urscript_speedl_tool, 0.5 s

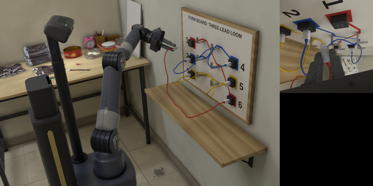R 123 551 1578, 80 30 -51, 30 -95 -9, 15. Base. Camera 844, -4 45 89, 100 9 0

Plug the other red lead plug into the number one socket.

speedl(in_tool([0.012, 0.055, 0.057, -0.51, -0.37, 0.20]), a=5)
rq_move(255)
set_base([0.000, 0.000, 0.000])
